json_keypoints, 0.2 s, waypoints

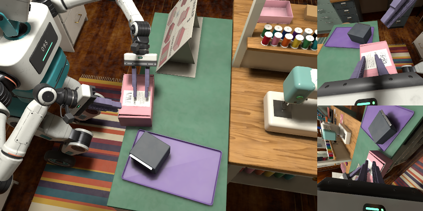R 478 -183 180, 68 31 -66, -61 -24 -75, 15. L 542 -72 112, 9 -70 -70, -99 -12 0, 36. Base. Camera 737 -615 1016, -11 48 -87, 98 18 -2
{"right": {"points": [395.5, -220.8, 259.3, 488.3, -179.1, 193.3, 466.7, -187.7, 166.8]}, "left": {"points": [531.0, 12.8, 196.7, 514.0, -75.1, 112.2, 569.5, -68.2, 112.3]}, "base": [0.0, 0.0, 0.000]}

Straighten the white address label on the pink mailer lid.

{"right": {"points": [419.7, -230.4, 263.1, 508.1, -197.5, 186.9, 482.9, -203.9, 163.0]}, "left": {"points": [525.3, 12.8, 186.8, 507.6, -75.1, 102.3, 563.1, -68.4, 102.2]}, "base": [-0.1, 0.0, 0.000]}
